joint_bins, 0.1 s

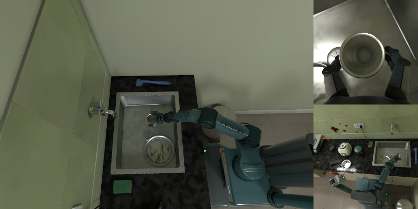R joints 91 -68 70 71 72 1 16, 561 -343 68, 58 -22 -79, -35 -94 0, 78, tips 0 -47 122, 10 46 123, -10 45 123. Torso joints 603. Camera 549 63 1256, -2 -40 -92, -100 2 1

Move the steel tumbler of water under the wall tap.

128 128 128 128 128 128 128 171 128 129 128 128 127 128 128 127 128 128
